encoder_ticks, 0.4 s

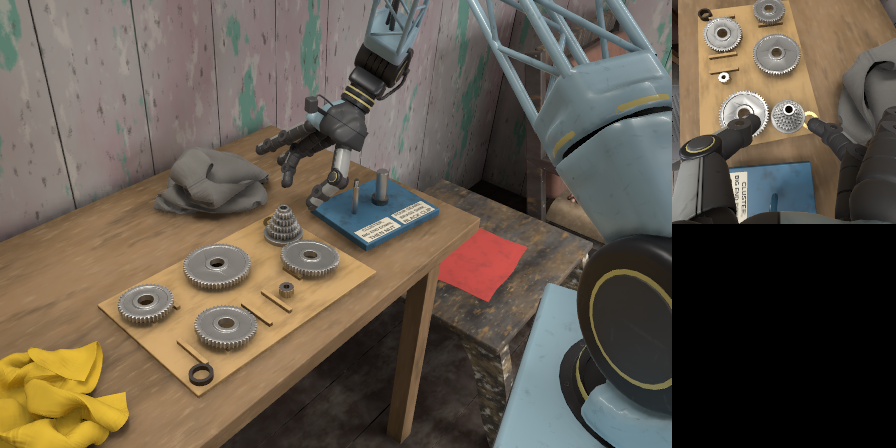R joints 42 55 -12 86 50 67 -51, 636 -426 872, 30 54 -78, 87 -50 -2, 64, tips 0 -44 176, 30 125 157, 0 43 178, -30 125 157. Torso joints 524. Camera 170 457 1483, 33 -75 -57, -90 -44 5
2524,2677,1917,3024,2615,2812,1463,64,0,-44,176,30,125,157,0,43,178,-30,125,157,524

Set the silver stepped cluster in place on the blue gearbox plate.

2541,2640,1931,3134,2730,2689,1483,84,0,-55,176,30,124,156,0,52,178,-30,125,157,524
